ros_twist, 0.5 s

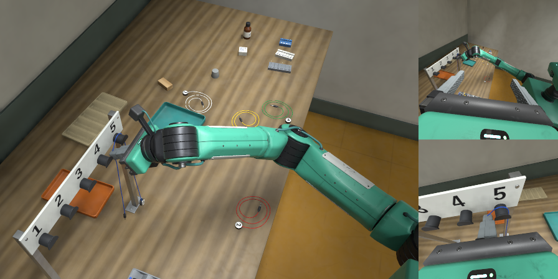R 809 -169 346, 83 3 -56, 3 -100 -1, 0. L 468 239 624, 15 -94 -31, -99 -16 1, 110. Base. Camera 399 269 1079, 23 -59 -77, -92 -38 1

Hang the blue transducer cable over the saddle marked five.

right_twist: {linear: {x: 0.001, y: 0.001, z: -0.002}, angular: {x: 0.00, y: -0.01, z: -0.01}}
right_gripper: {position: 0.014}
left_twist: {linear: {x: 0.000, y: 0.001, z: 0.000}, angular: {x: 0.00, y: 0.00, z: 0.00}}
left_gripper: {position: 0.110}
cmd_vel: {linear: {x: 0.000, y: 0.000}, angular: {z: 0.002}}
